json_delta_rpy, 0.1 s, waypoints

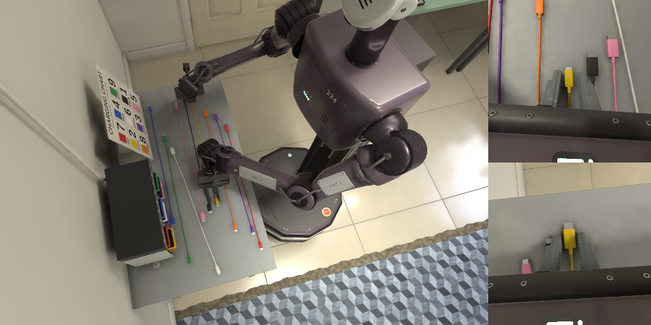R 343 -473 17, -12 -46 -88, -97 24 0, 21. L 452 -14 16, 20 58 -79, 94 -33 0, 21. Base. Camera 566 312 1255, -21 -30 -93, -88 48 4

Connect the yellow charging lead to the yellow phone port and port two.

{"right": {"position": {"x": -0.3, "y": 0.0, "z": -0.1}, "rotation": {"roll": 0.0, "pitch": -0.2, "yaw": 0.5}, "grip": 0.00}, "left": {"position": {"x": -0.2, "y": -0.1, "z": 0.2}, "rotation": {"roll": -0.7, "pitch": 0.0, "yaw": 0.1}, "grip": 0.00}, "base": {"forward": 0.2, "left": -0.2, "turn_left": 0.0}}
